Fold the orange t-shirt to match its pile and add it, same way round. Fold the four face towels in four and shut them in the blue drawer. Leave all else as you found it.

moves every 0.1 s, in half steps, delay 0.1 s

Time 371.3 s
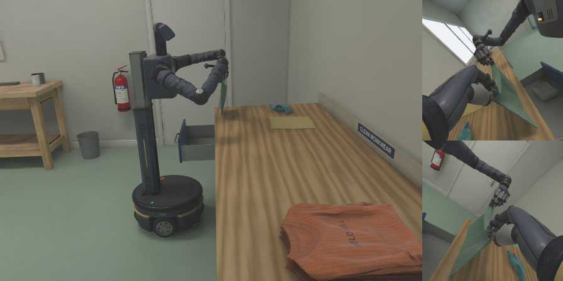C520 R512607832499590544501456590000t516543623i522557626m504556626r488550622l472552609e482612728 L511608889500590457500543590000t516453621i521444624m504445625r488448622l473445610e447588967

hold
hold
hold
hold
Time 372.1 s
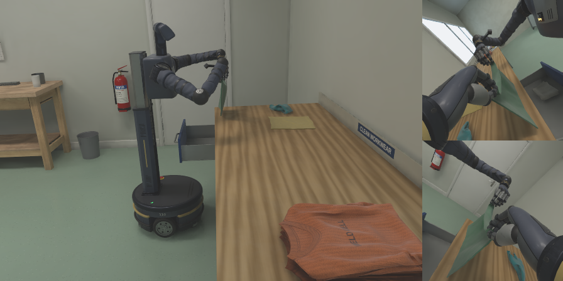C520 R512607832499590544501456590000t516543623i522557626m504556626r488550622l472552609e482612728 L511608889499590457500543590000t516453621i521444624m504445625r488448622l473445610e447588967

R502504499 L504504501
R506510498 L507510502
R512518498 L511518501
R518524497 L517524501
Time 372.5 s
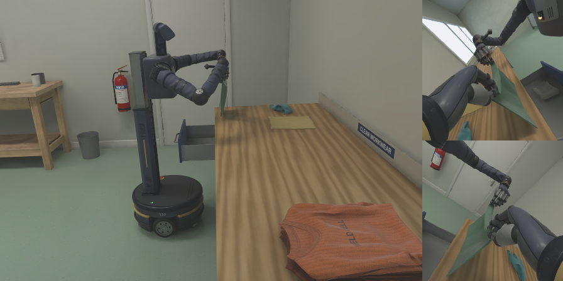C520 R512608832499590544501456590000t516543623i522557626m504556626r488550622l472552609e482612728 L512609889500590457500543590000t516453621i521444624m504445625r488448622l473445610e447589967

R522528497 L523528501
R527530500498500499500 L527530500502500499500
R529530500496500499500 L529530500504500499500
R529528500 L531528499
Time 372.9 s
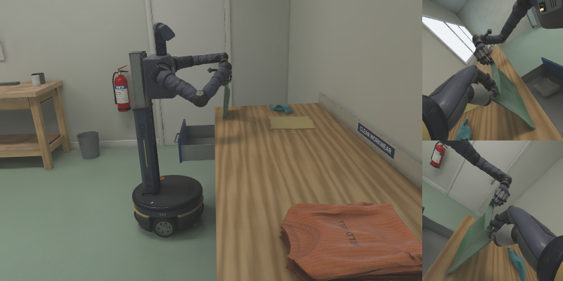C520 R518615832500590543500457590000t516543623i522557626m504556626r488550622l472552609e481615730 L518615889499591458500542591000t516453621i521444624m504445625r488448622l473445610e451591966

R531526499496500499500 L531526499504500499500
R532526501496500499500e510498512 L531526499
R534526500496500499500 L533526498504500501500e528500488
R533526498 L533526498e526500488
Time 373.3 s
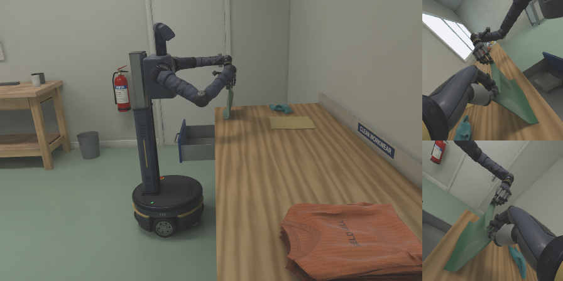C520 R525621832500592540500460592000t516543623i522557626m504556626r488550622l472552609e483616732 L525621889499592460500540592000t516453621i521444624m504445625r488448622l473445610e457593964

R533526498498500501500 L534524500504498499500e525508486
R532526501496500501500 L531528499506500498500
R530528501496500499500 L529528500
R529530500496500499500 L529530500504500499500
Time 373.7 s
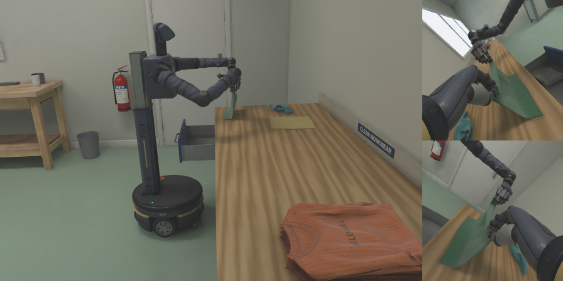C520 R532627832499593538500462593000t516543623i522557626m504556625r488550622l472552609e485616736 L532627889500593463500537593000t516453621i521444624m504445625r488448622l473445610e463594960

R531528499 L531528499
R531528499498502499500 L531528499504500499500
R529528500496502499500 L529528500
R529528500496500499500 L529528500504500501500
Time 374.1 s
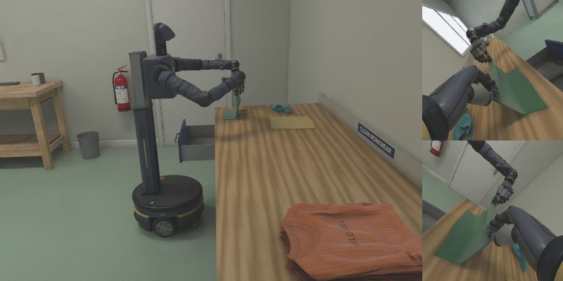C520 R539633832499594535501465594000t516543623i522557626m504556625r488550622l472552609e486618740 L539634889500594465500535594000t516453621i521444624m504445625r488448622l473445610e468597957

R529530500 L529530500
R529530500498500499500 L529530500504498499500
R527530500496500499500 L527530498
R527530500 L527528498504500499500
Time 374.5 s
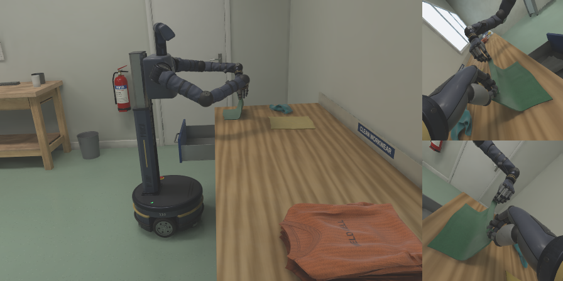C520 R545640832499594533500467594000t516543623i522557626m504556625r488550622l472552609e488619744 L545640889500594467500533594000t516453621i521444624m504445625r488448622l473445610e474600952

R525528501498500499500 L525528501e525500480
R523524499 L523524499504500499500e523502480
R516516499498500501500 L516516499e516508485
R510510499 L510510499e510502491
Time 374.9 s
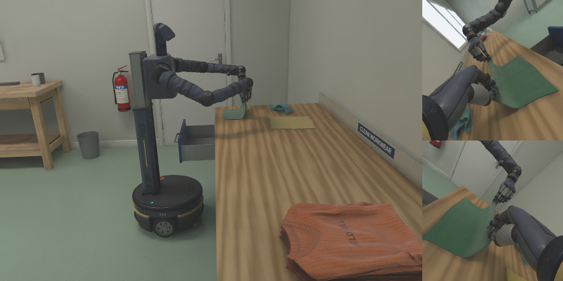C520 R550646832500595532500468595000t516543623i522557626m504556625r488550622l472552609e490619749 L550646889500595469500531595000t516453621i521444624m504445625r488448622l473445610e478601948

L504506501e505498496
Le502498499
R500500500
hold
hold
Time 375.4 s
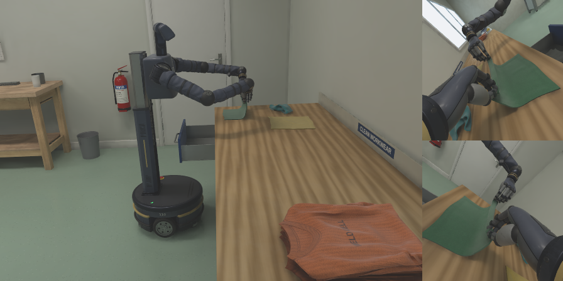C520 R551647832499595531500469595000t516543623i522557626m504555625r488550622l472552609e491619750 L551647889500595470500530595000t516453621i521444624m504445625r488448622l473445610e480601947

hold
R494500500 L493500498
R485500498498500501500 L487500498501500502500
R474504497 L476502497
R466506498 L467506495502500499500
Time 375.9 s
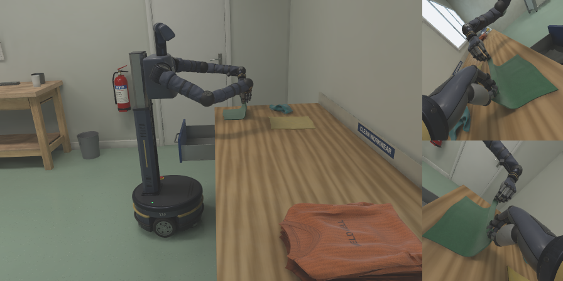C520 R549647832499595530500470595000t516543623i522557626m504555625r488550622l472552609e490620749 L549647889500595470500530595000t516453621i521444624m504445625r488448622l473445610e479601947

R461510497498500499500e483508470 L461510497
R460512498e483506470 L461512495502500499500
R461518497496500501500 L461518495504500501500
R463522496496500501500 L463522496504500501500
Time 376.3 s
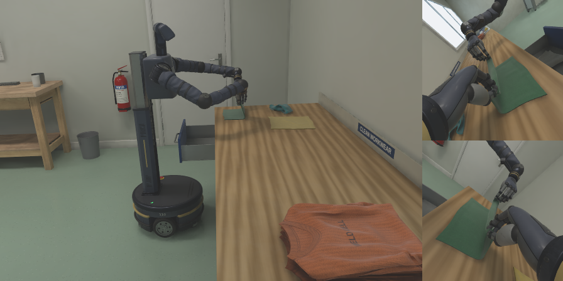C520 R541649831500596529500471596000t516543623i522557626m504555625r488550622l472552609e486621743 L541650888500596472500528596000t516453621i521444624m504445625r488448622l473445610e473601952

R464526498496500501500 L468526497504500501500
R466530498496500501500 L468530497
R466532498496500501500 L468532497504500501500
R466532498496500499500 L468530497
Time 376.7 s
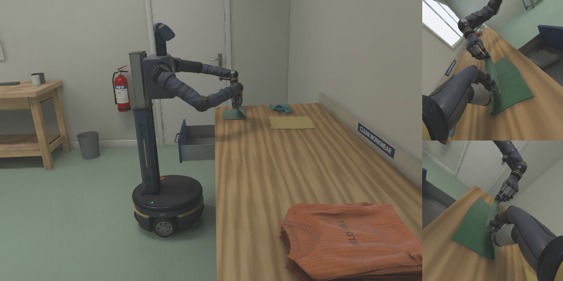C520 R533656830499597526501474597000t516543623i522557626m504555625r488550622l472552609e483624739 L534656887500597475500525597000t516453621i521444624m504445625r488448622l473445610e468602956

R466532500496500499500 L468530499504500499500
R467532502496500499500 L469530501504500499500
R467530502496500501500 L466530500504502501500
R467530502496498501500 L468530499504500501500
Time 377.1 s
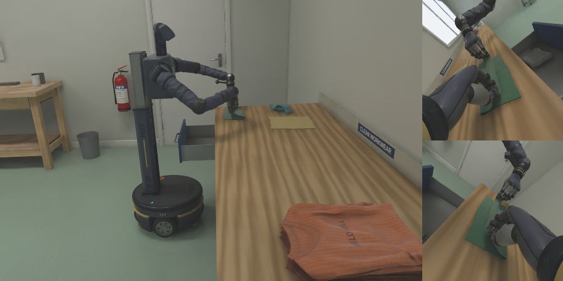C520 R526663830500597523501477597000t516543623i522557626m504555625r488550622l472552609e479627736 L527663887500598478500522598000t516453621i521444624m504445625r488448622l473445610e464603958

R471530500496500499500 L471528500504500501500
R475526499496500499500 L475524499504500499500
R481518499 L483518499502500499500
R487512500498500501500 L490512501
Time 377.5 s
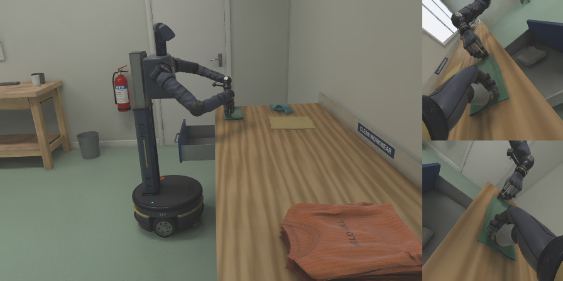C520 R520669830500598520500480598000t516543623i522557626m504555625r488550622l472552609e476630734 L521669887500598481500519598000t516453621i521444624m504445625r488448622l473445610e461604960

L496506499
L498502499502500499500
R500500500
hold
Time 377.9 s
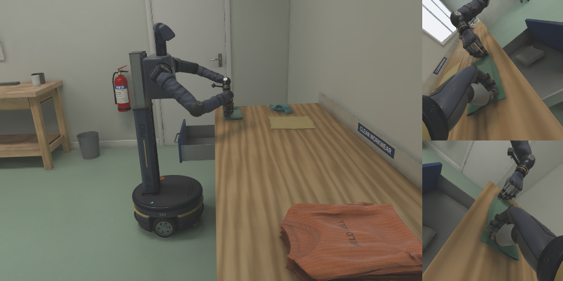C520 R519670830500598519500481598000t516543623i522557626m504555625r488550622l472552609e475630734 L520670887500598482500518598000t516453621i521444624m504445625r488448622l473445610e460604960

hold
R498500501 L498498501
L494500500
R496500499 L490500501
R494500500 L485500500e495488506
